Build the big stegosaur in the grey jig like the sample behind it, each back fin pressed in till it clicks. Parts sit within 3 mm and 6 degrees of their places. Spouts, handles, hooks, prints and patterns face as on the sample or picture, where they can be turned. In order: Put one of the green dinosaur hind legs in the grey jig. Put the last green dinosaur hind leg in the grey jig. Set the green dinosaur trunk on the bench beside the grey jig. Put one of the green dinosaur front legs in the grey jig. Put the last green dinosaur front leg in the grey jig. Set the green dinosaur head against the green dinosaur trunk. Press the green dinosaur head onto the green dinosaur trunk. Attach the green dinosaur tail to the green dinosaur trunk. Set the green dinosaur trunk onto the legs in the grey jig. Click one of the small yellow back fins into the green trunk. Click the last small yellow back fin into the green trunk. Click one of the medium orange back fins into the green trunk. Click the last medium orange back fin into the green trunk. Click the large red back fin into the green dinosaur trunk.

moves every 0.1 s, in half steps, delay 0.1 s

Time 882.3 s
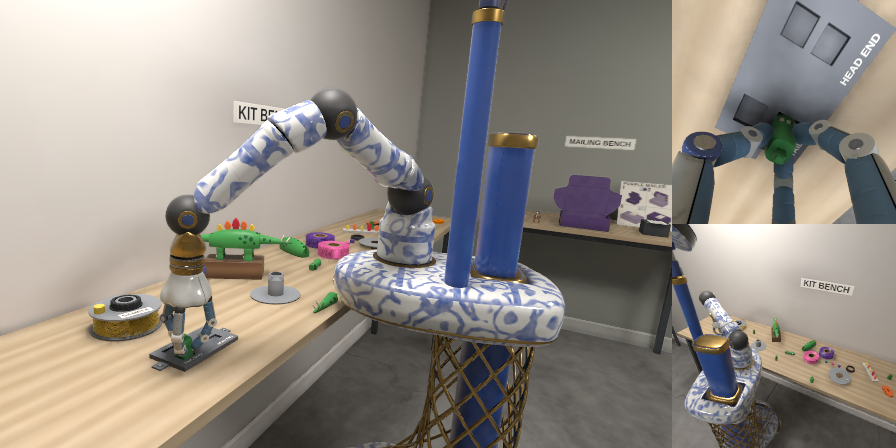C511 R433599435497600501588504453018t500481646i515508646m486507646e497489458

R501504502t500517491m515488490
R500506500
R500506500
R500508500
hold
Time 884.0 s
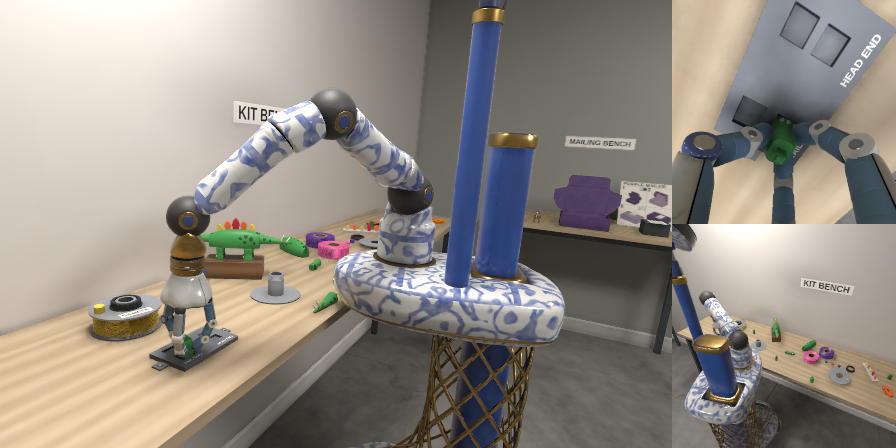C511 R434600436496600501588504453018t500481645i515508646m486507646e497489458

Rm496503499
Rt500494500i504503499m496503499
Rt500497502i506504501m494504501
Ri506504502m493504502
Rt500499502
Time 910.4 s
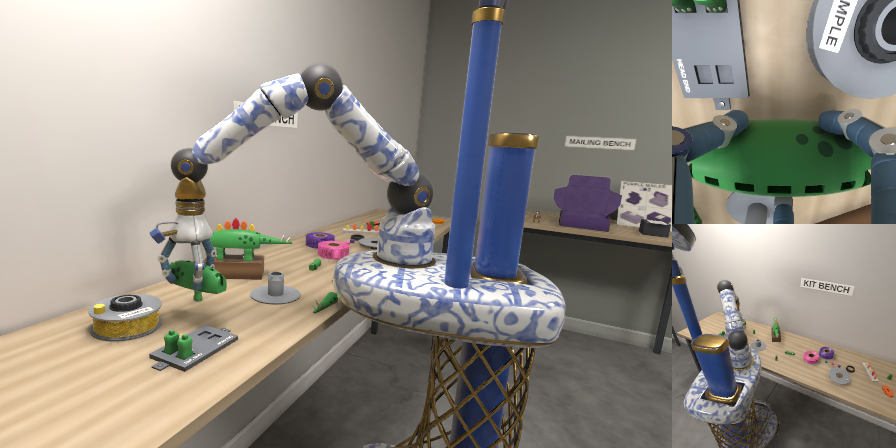C511 R422581475501600501446500584069t500457646i536521647m463521648e489474483

B498531500
B498535501
B497539501
B497543500
B496546500
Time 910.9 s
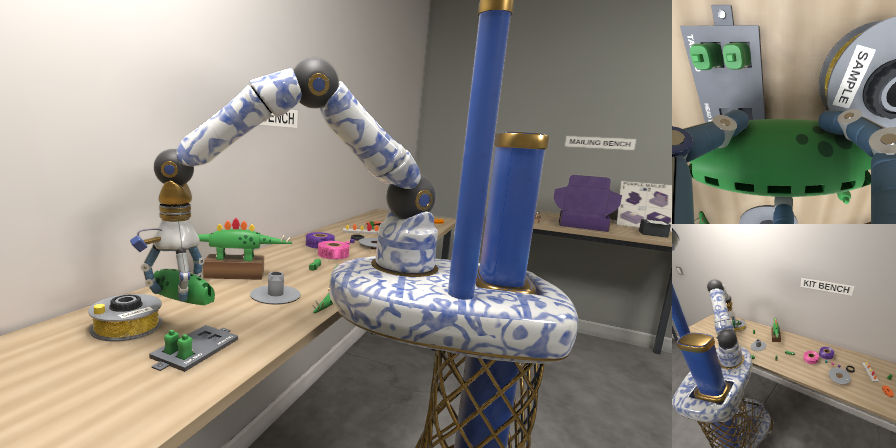C511 R420581457501600501446500584069t500457646i536521647m463521648e487474463

B496548500
B496548501
B497548501
B497547500
B497545500
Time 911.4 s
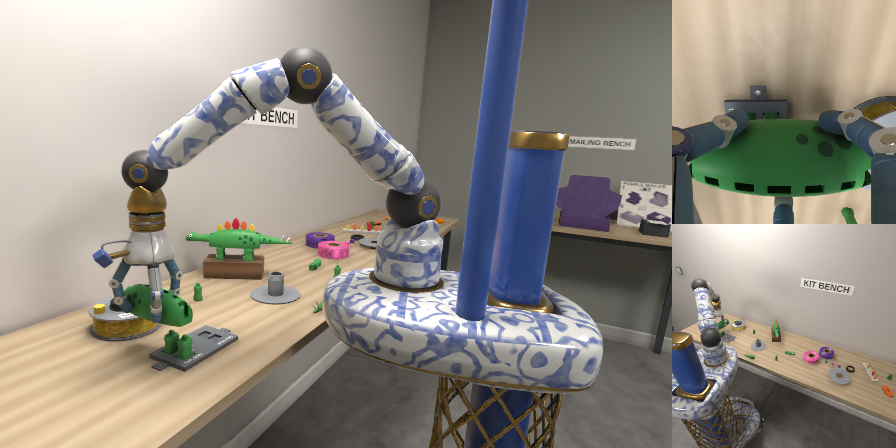C511 R417581431501600501446499584069t500457646i536521647m463521648e483474438

B497543500
B497539501
B497535500
B498529500
B498524500
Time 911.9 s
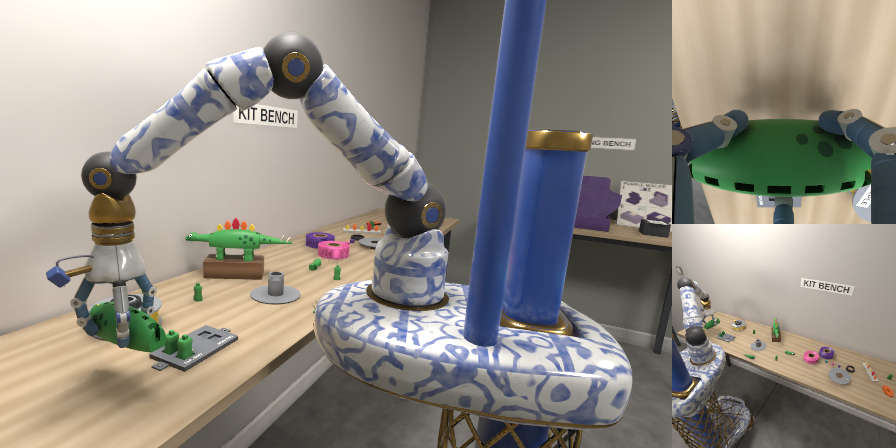C511 R414581412501600501446499584069t500457646i536521647m463521648e481474421

B499518501
B499512500
hold
hold
hold
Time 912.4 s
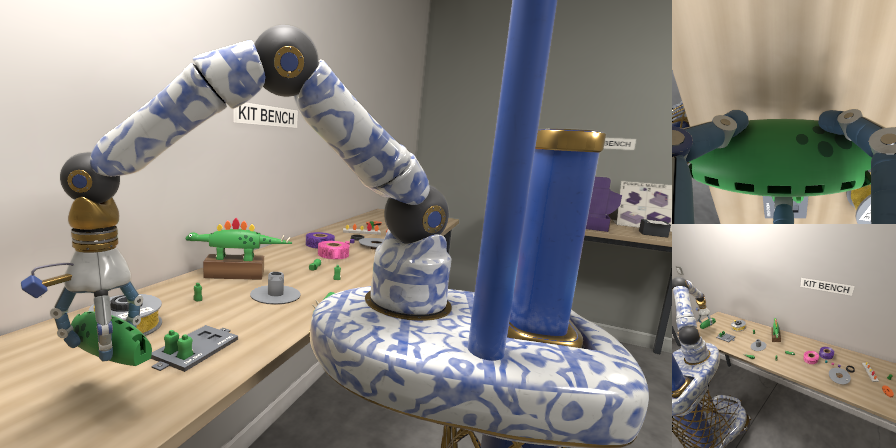C511 R413581403501600501446499584069t500457646i536521647m463521648e480474412

hold
hold
R495512503
R490526506
R484540509
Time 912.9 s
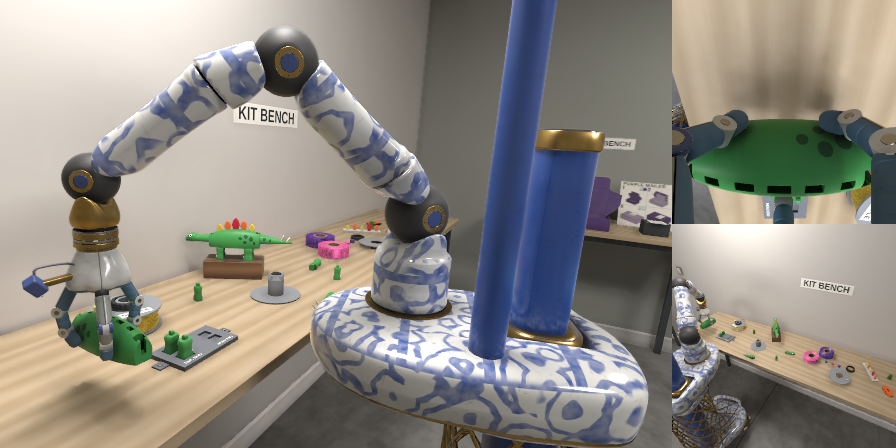C511 R412583404501600501446499584069t500457646i536521647m463521648e478476412

R480546509
R480550509
R481548511
R484540509
R487528505
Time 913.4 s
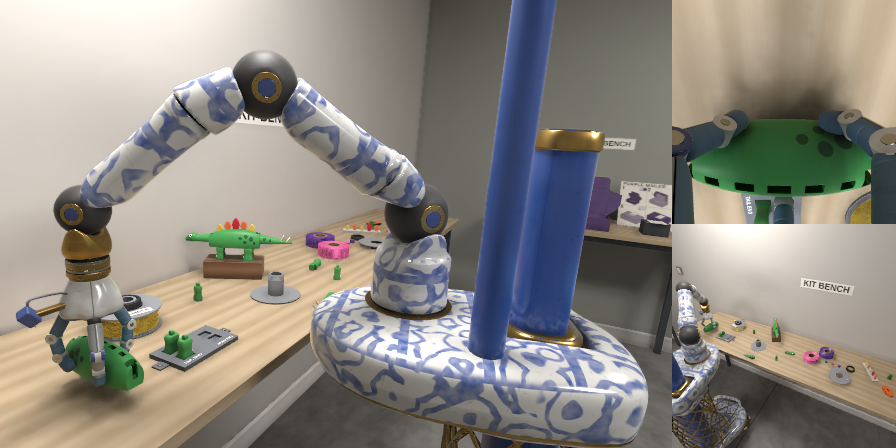C511 R407596406501600501446500584069t500457646i536521647m463521648e471485413

R495514503
R498504501
hold
hold
hold
R501502502
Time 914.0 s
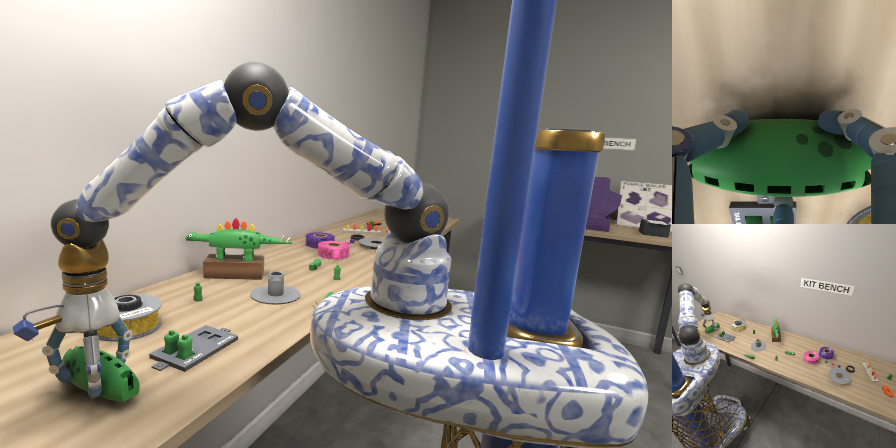C511 R406599407501600501446500584069t500457646i536521647m463521648e469487413

R501506502
R500508500
R502508499
R502508499
R501508502
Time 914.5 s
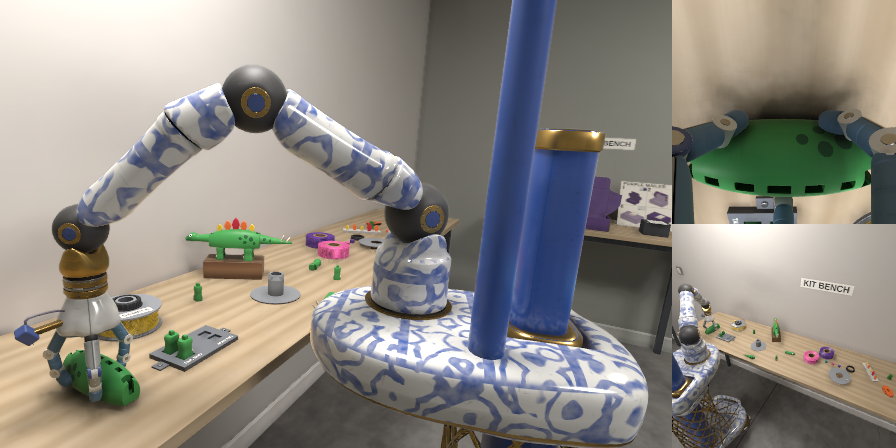C511 R406601407501600501446500584069t500457646i536521647m463521648e469488412

R500508500
R500508500
R502508499
R500498500
hold
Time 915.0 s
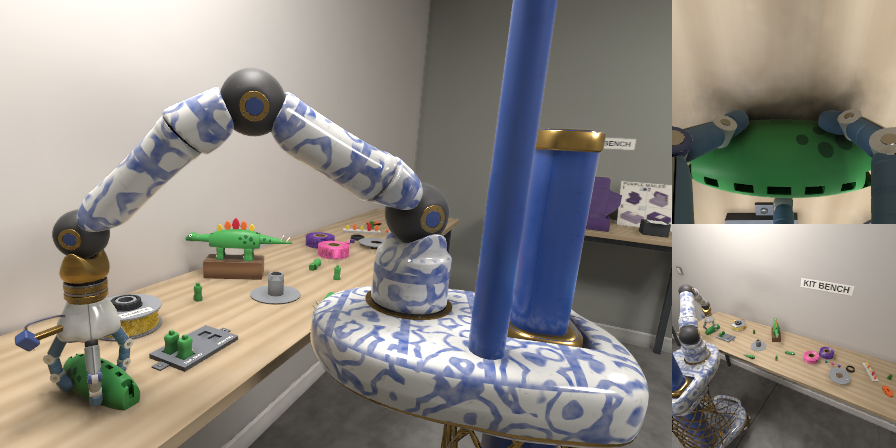C511 R406603407500600501446499584069t500457646i536521647m463521648e468489412

hold
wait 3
R501498502t500490500i507504500m496502500
Rt500482499i513508500m493504500
Rt500475498i517510499m490506500
R502500499t500486499i512507499m493504500
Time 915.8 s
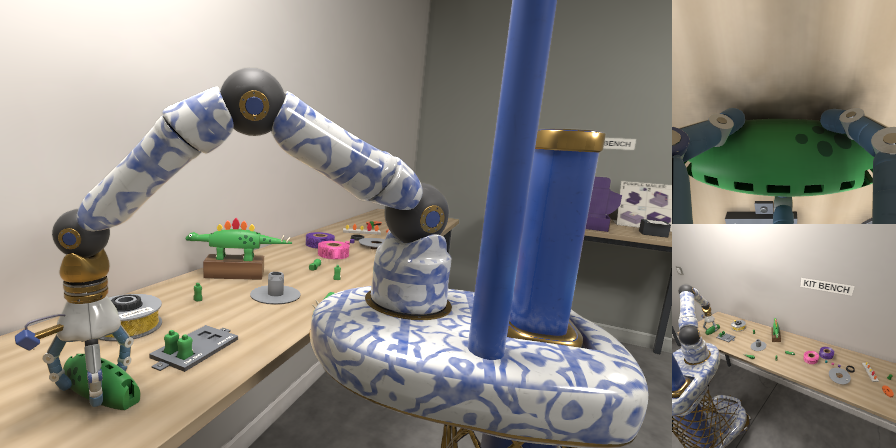C511 R406602407500600501446499584079t500450646i540524647m461522648e468489412

Rt500502501i501500500m500501500
R500500500t500511501i494496500m504498499
Rt500511501
Ri495497500
hold
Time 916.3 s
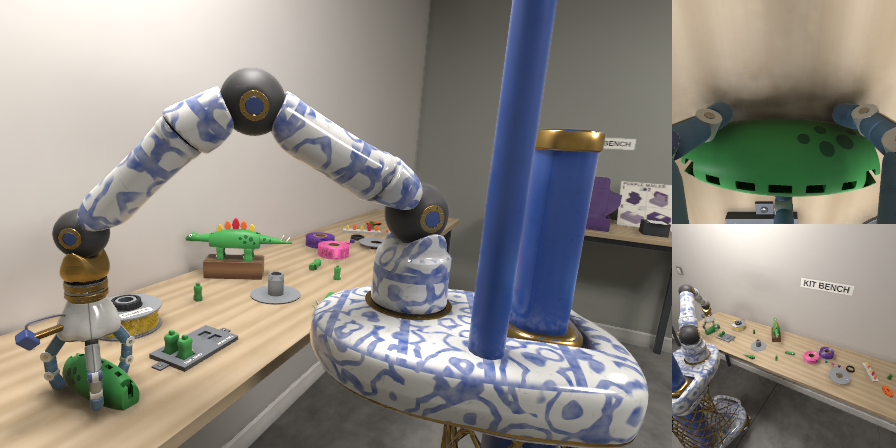C511 R406603407501600501446500584087t500446646i545526646m458524647e468489412

Rm501500500
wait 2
R500480500t500505500i495497500m505497499
R500458500t500511500i490494500m509494499
R503438501t500512500i490494500m510494500
R504428507t500512500i490494500m510494500
